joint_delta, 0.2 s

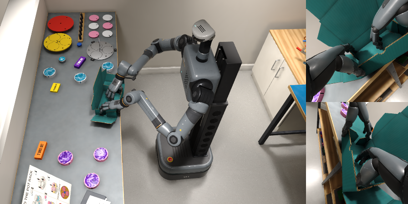R joints 31 46 -44 113 46 -62 16, 554 -79 880, 0 0 -100, 73 68 1, 61, tips 17 8 124, 27 85 124, 6 86 124, -16 85 121. L joints 25 29 -40 114 13 -78 41, 566 66 902, 7 -1 -100, -97 23 -7, 91, tips 24 -26 127, 32 -129 108, 6 -137 105, -20 -130 105. Torso joints 657. Base. Camera 523 1170 2408, -11 -61 -79, -99 11 5

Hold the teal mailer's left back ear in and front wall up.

R503502510506505495509498t500502500i499497500m500497500r501497500 L514491501472530482494483t502482497i500500500m500520511r500500500 B500500500
